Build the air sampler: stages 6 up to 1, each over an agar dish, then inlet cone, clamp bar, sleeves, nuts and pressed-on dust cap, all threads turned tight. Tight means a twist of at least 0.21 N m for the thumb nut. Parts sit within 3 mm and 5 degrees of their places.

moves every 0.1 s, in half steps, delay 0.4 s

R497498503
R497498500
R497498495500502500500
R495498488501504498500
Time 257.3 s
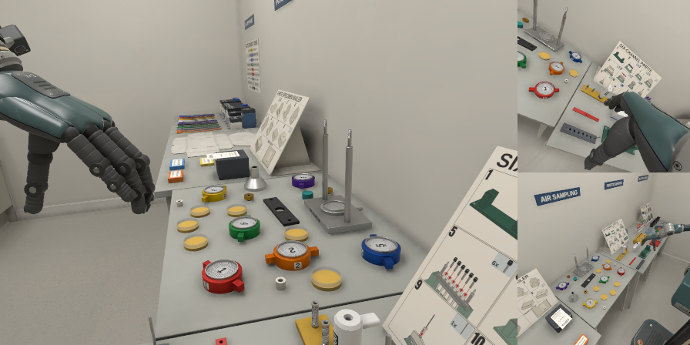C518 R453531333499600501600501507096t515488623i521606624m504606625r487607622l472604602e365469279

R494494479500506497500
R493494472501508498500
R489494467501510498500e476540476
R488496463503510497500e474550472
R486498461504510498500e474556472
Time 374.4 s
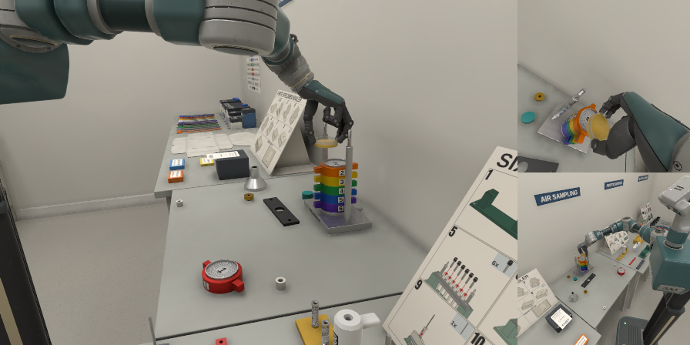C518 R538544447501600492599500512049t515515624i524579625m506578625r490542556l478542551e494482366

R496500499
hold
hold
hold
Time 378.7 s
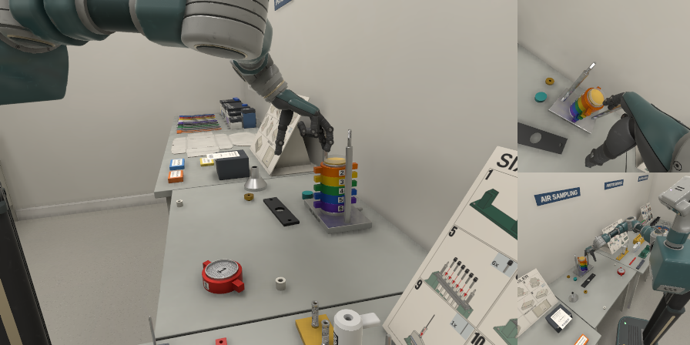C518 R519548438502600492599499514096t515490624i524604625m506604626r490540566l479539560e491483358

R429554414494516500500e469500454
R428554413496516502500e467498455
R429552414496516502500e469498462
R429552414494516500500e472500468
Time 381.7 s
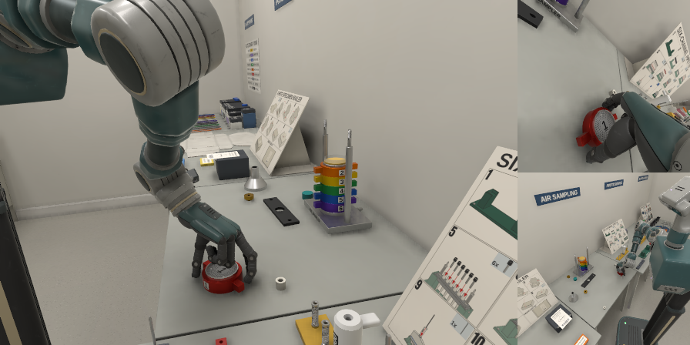C518 R477591385497598482598500482087t515495625i524598625m506598625r490541566l478539560e476492337

Rt500511500i499495500m500495499r500500497l501500498
Rt501520500i499491500m500492499
Rt501522500i499490500m500490499r500500497l501501497
Rt501522499i499489500m500489499r500500497
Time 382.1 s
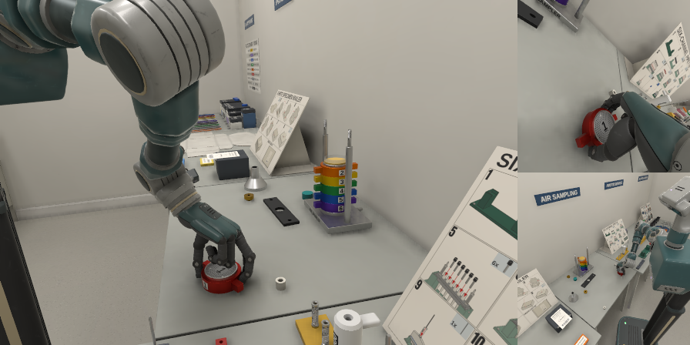C518 R477591385497598482598500482070t515503624i524588625m506588625r490541566l478539560e476492337

Ri499488500r500500497l501500497
Rr500500497l500500498
Rr500500497l500500498
Rl500500498
R499496502r500501497l500501498
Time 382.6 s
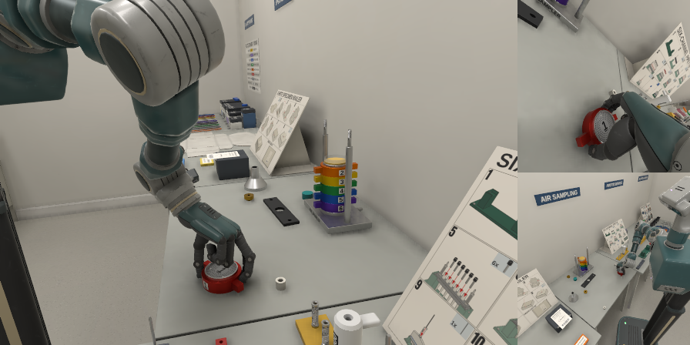C518 R477591385497598482598500482068t515505625i524588625m506588625r490541562l479540556e476492337

R499478502
R502456507500498500500
R513432525500492500500m500489498r500501498l500501498
R526414549500486500500
R540418575500480500500
R550430592500474500500
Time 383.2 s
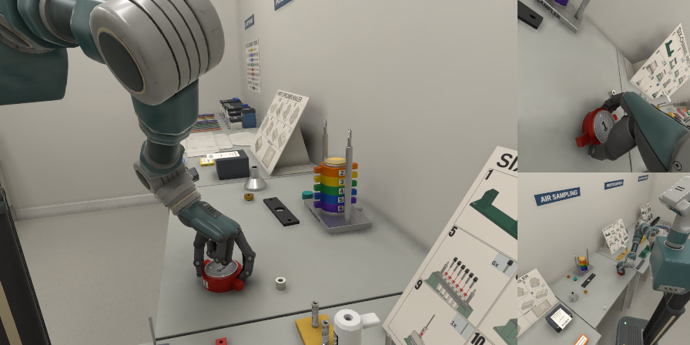C518 R477589385497598482598500482068t515505625i524587625m506588625r490541558l478541553e476491337

R556440600500472500500e529498534
R556442600500472500500e534494540
R556444600501472498500
R556444600501472498500
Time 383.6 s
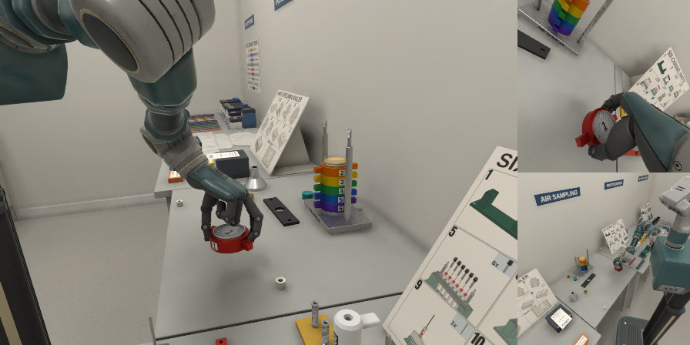C518 R483573395498598482600500492068t515505625i524587626m506588625r490542556l478542551e476485335

R556442600500470500500
R559444597502470501500
R572452587503466500500t499522499i499489500r499501500e522484538
R586460575501462498500e517480529
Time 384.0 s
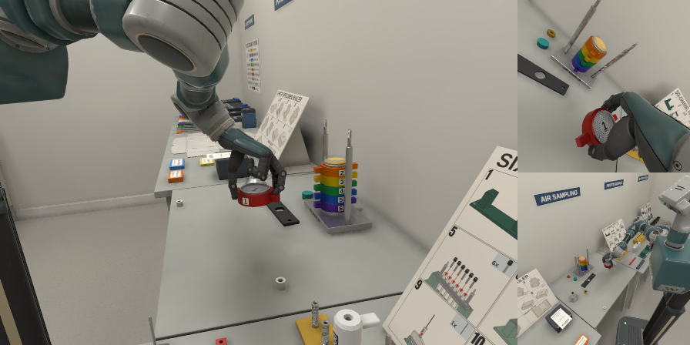C518 R495561416502598482599500513068t515505625i524587626m506588625r490542556l478542551e483485344

R602472557501456498500e510484516
R610486538501454498500e505488507
R604492524501458498500e505492510
R588496518501466498500e507494514
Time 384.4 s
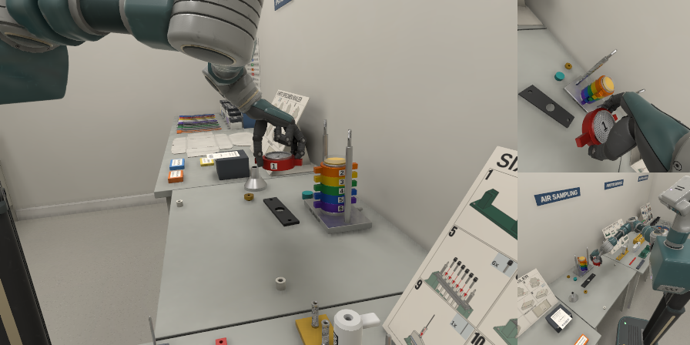C518 R507551435505598483595501532068t515505625i524587626m506588625r490542556l478542551e489483354

R562498512501474498500
R539500505501484498500t502522499m500489499
R517500502501492498500
hold
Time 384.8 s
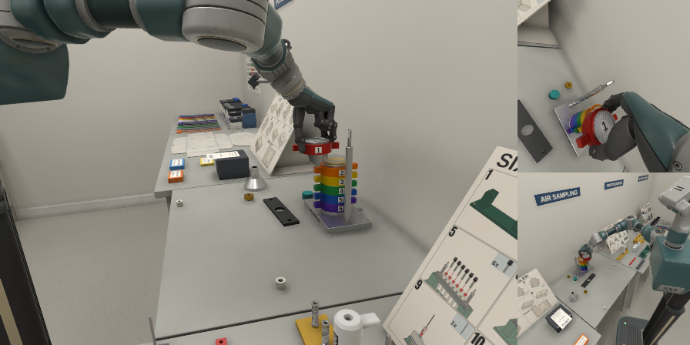C518 R532546447510598486578501563068t514505625i524587626m506588625r489543556l478542551e491480358

hold
hold
hold
hold
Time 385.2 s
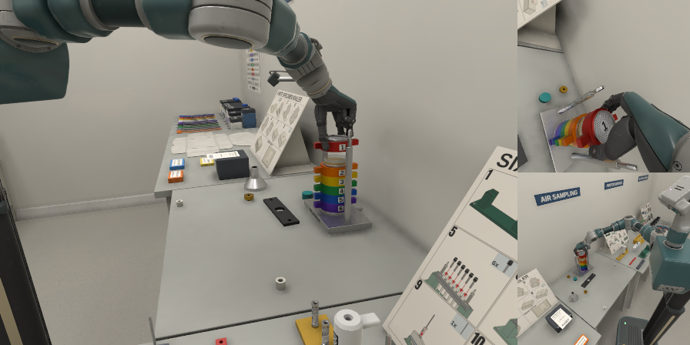C518 R543546449512599488568500573068t514505625i524587626m506588625r489543556l478542551e492480360

R496498499
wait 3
R496512502
R495526503
R496532502
R497528500
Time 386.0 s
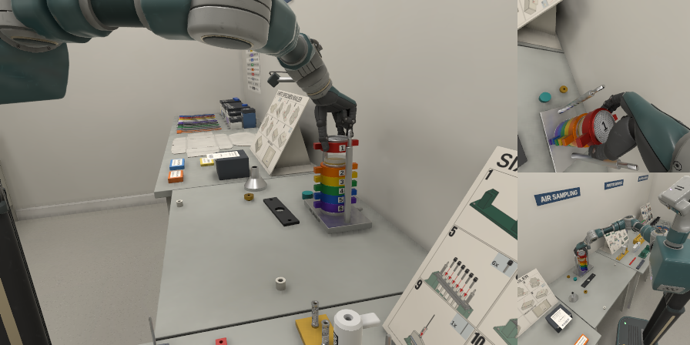C518 R543546449513599488568500573068t515505625i524587626m506588625r489543556l478542551e492480360

R497522500
R496518499
R497512500
R497508500
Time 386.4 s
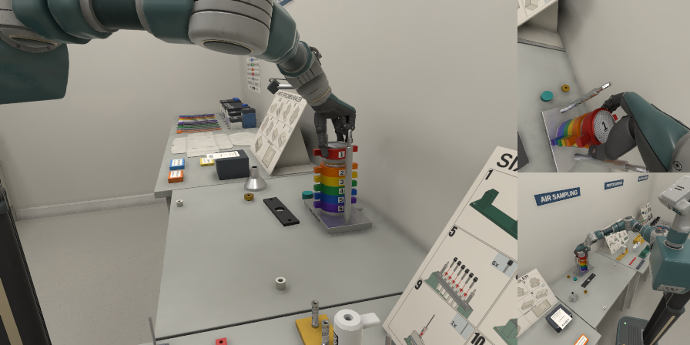C518 R542551449513599488568500573068t515505625i524587626m506588625r489543556l478542551e492482361

hold
R494502500500498500500
R497502500
hold
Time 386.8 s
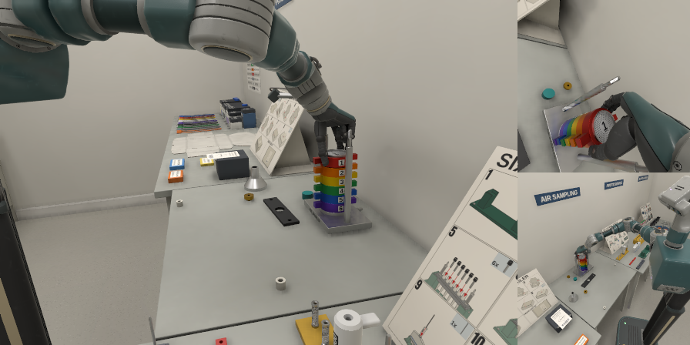C518 R542556449513599488568500573068t515505625i524587626m506588625r489543556l478542551e492484361

R497498500500500500500
hold
hold
hold
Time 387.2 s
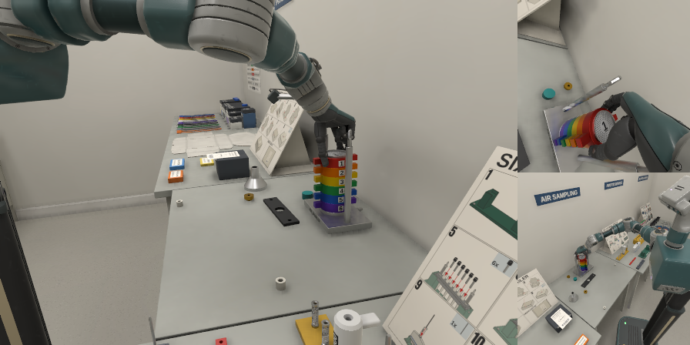C518 R542556449513599489568499574068t515505625i524587626m506588625r489543556l478542551e492484361

hold
R497498500
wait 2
Rt501521499i499490500
Rt501510500i500495500m500495500
R497500500t500499500i500501500m500500501
Rm500501500
Rt500499500i500502500m500502500
Rt500499500i500502500m500502499
Rt500497500i500503500m500503500
Rt500492500i500509500m500509500r500499504l500499501
Rt500493500l501498505
Rt500496500r501497504l500499504
Rr500499505l500499503
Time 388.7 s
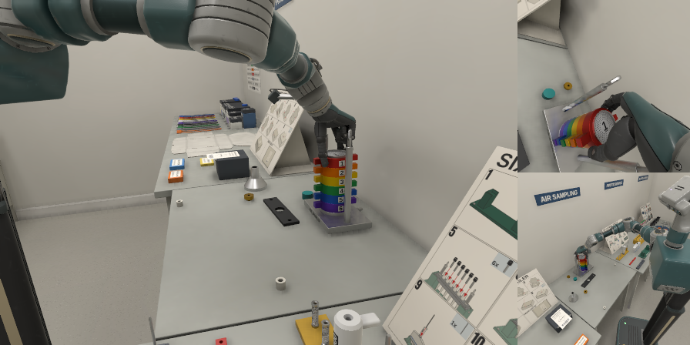C518 R542556449513599489568499573073t515502625i524590626m506590625r489543556l478542551e492484361

Rr500499505l501498503
Rr500500504l501498503
R496486502
R494468500r500500502
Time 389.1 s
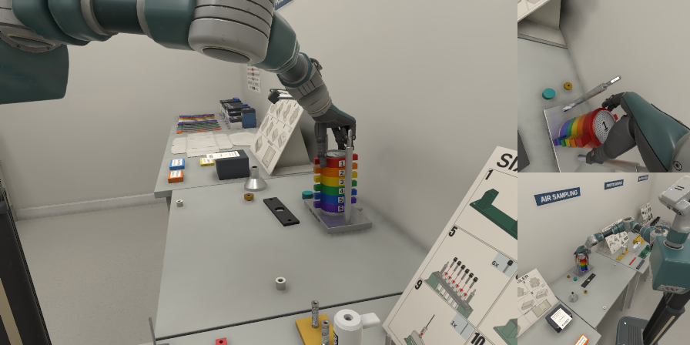C518 R542556449513599489568500574089t515495625i524598626m506599626r490541561l478540555e492484361

R486440498500506500500r500500501l500501501
R473412495500514503500
R446414495505526504500l500501501
R413438496508540507500
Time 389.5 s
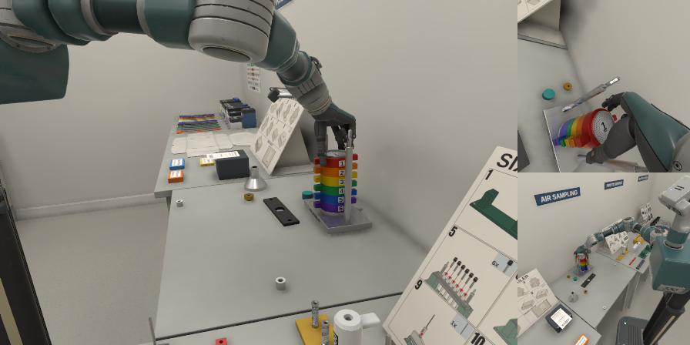C518 R542554449513599489568499574089t515495625i524598626m506599626r490540565l479538558e492484361

R399476515509544508500e505496512
R404510549509540505500e520508550
R420538579506530505500
R435552595505520504500
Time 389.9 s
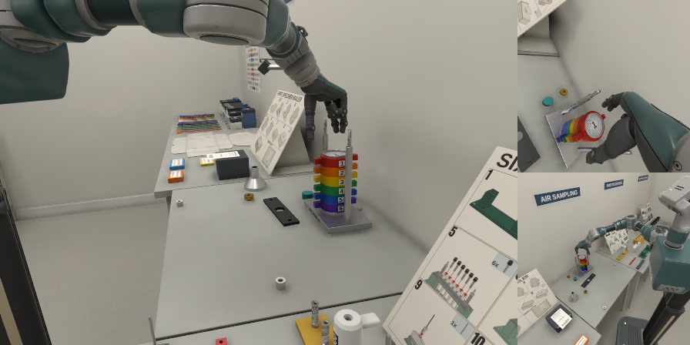C518 R534539448509599490578499563089t515495625i524598626m506599626r490540566l478539559e491479357

R443554599503514503500
R444554597504512501500
R445554599504512501500e500544612
R447556597503512500500e492540612
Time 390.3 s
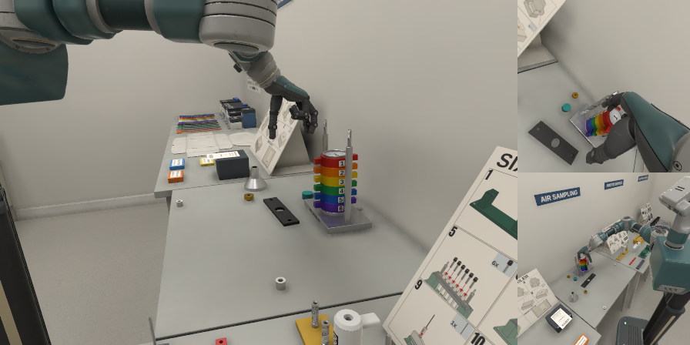C518 R517540457503600494591500542089t515495625i524598626m506599626r490540566l478539559e494481366

R447556597503512500500e482544612
R447556597504512501500e473544607
R452550588504512501500e468540597
R458540575503510500500e467532580
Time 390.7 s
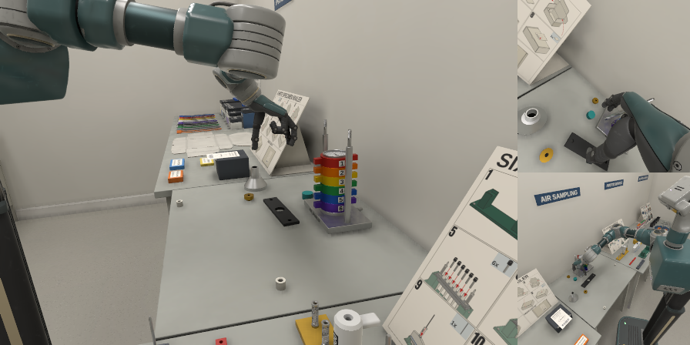C518 R505552478501600496594500533089t515495625i524598626m506599626r490540566l478539559e497491390

R467532556503506500500e471524560
R478520537503504500500
R488510519
R493502508
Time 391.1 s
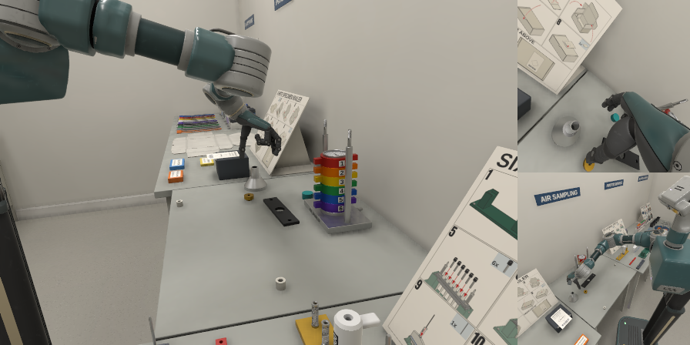C518 R494565501500600499597500523089t515495625i524598626m506599626r490540566l478539559e491499413

hold
hold
R500504500t500503500i500497500m500497500
R501510498t500508500i500492500m500492500
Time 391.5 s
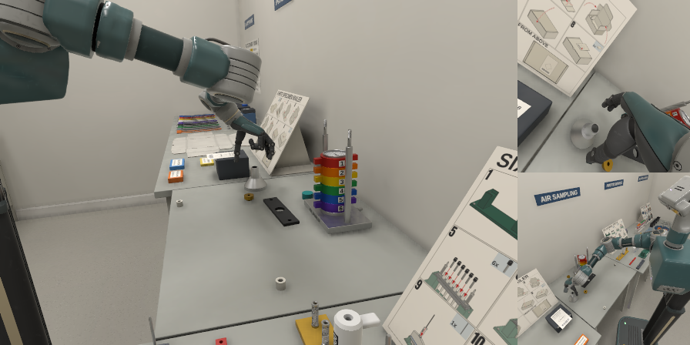C518 R490569508500600500598500521089t515495625i524598626m506599626r490540566l478539559e487503423

R500514497t500511500i500489500m500489500
R498512499t500510500i500490500m500489500
R498512499t500510500i500489500m500488500
R498512499t500510500i500489500m500488500
R498512499t500509500i500489500m500489500
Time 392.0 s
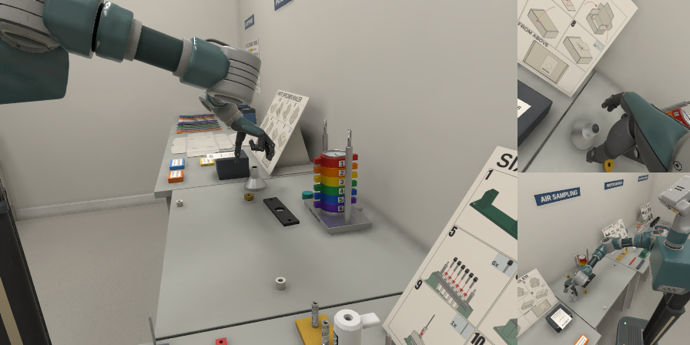C518 R490570508500600500598500521082t515498625i524595626m506596626r490540566l478539559e486504423

R497512500t500509500i500495500m500494500
R497512500t500500499m500498499
R499512502t501507499i499494499m500495499r500500498l501500499
R499512502t500502500i500499500m500499500r500500501l500500501
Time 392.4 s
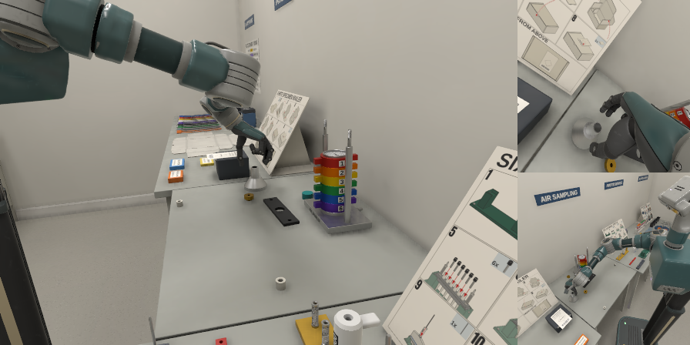C518 R490573507500600500598500521055t515511625i524581626m506581626r490540566l478539559e486505423

R497512500t500506499i500496499m500497499r500500499l501500500
R496512499t499500500i500502500m500502500r500500501l500500501
R497512500t500499500
R497512500
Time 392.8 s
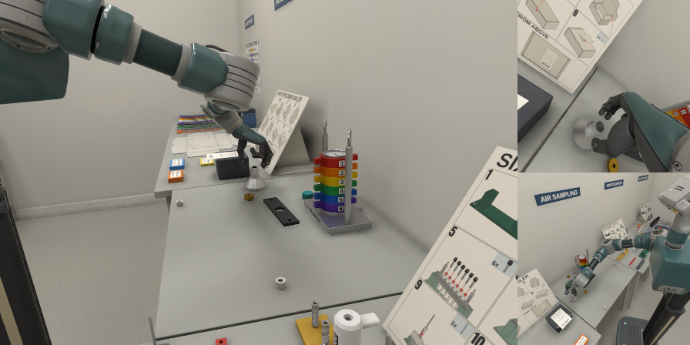C518 R490576507500600500598500521043t515517624i524575626m506575625r490540566l479539559e485507423

R497512500
hold
hold
hold
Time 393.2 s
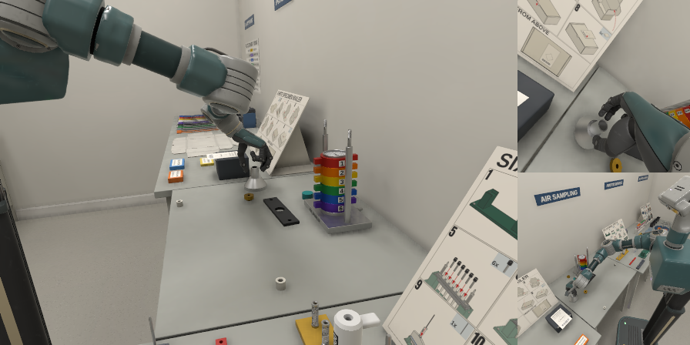C518 R490579507500600500598500521038t515520624i524573625m506574625r490540566l479539559e484508423

hold
hold
R500498500
hold
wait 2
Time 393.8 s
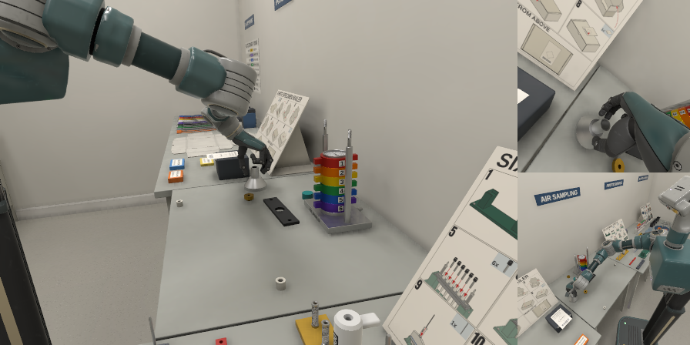C518 R490580507500600500598500521040t515519624i524574625m506574625r490540566l479539560e484509423

Rt500505500i500495500m500495500
Rt500511500i500489500m500490500
Rt500511500i500488500m500489500
Rt500505500i500495500m500495500
Rt500504499i500499499m500499499r500500499l500500499
Rt501510497i499497498m500497498r500500497l500500497
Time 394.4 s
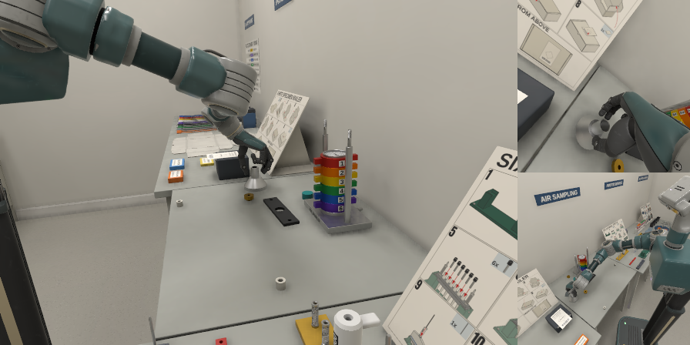C518 R491580507500600500598500521040t515519624i524574625m506574625r490540566l479539560e484509423

Rt502517494i499493497m500494497l501500497
Ri499492498m500493498r500500497
Rt501515495i499491498m500492497r500500497l501501497
hold
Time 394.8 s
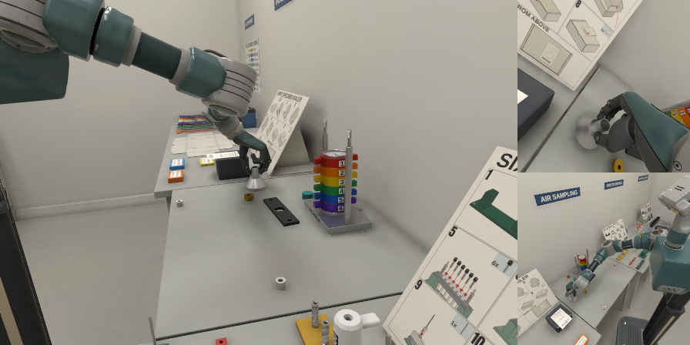C518 R491580507500600500598500521021t515529624i524564625m506565625r490540566l479539559e484509423

Rr500500497
Rt501515495r500500497l500500498
hold
hold
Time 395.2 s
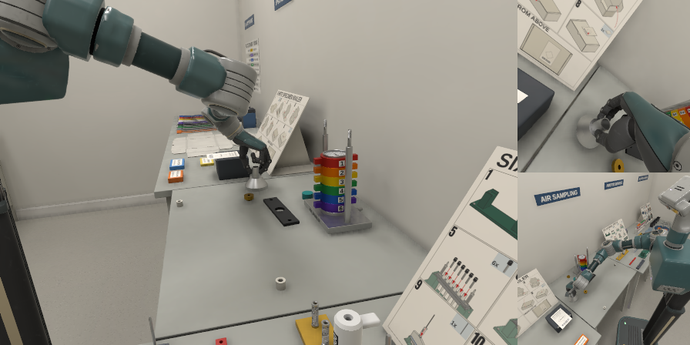C518 R491580507500600500598500521017t516532623i524564625m506564624r490540562l479539556e484509423

Rr500501498l500501498
hold
R498488499
R498472499r500501499l500501499e508482499
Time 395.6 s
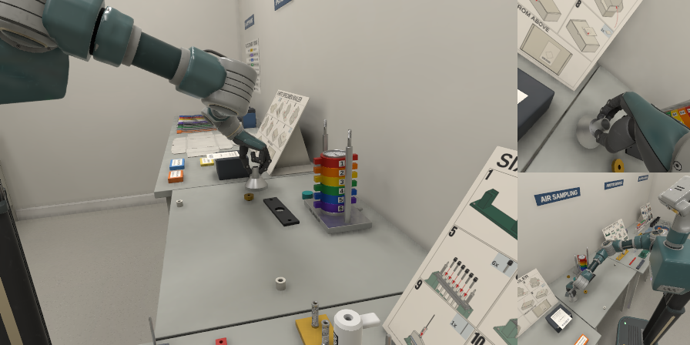C518 R491580507500600500598500521017t515532623i524563625m506564624r490540559l479540553e484509423

R505446488e519470487
R514422469e530462465
R525414445r499501499e539458441
R536424425e539458422
R542434412e534460407
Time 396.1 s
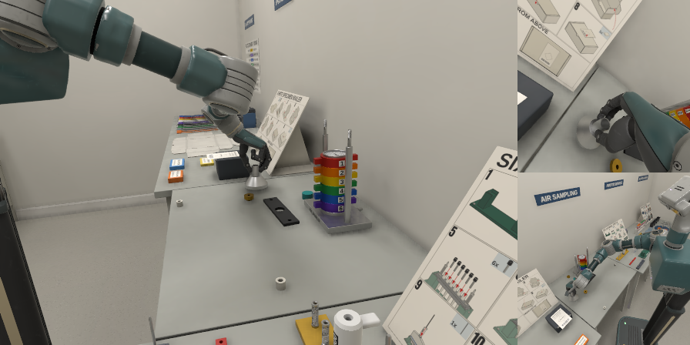C518 R491578507500600500598500521017t515532623i524563625m506564624r490541557l478541551e485507423

R545440406e526460403
R545442406e519460400
R545444406e510464397
R546442405e503458396
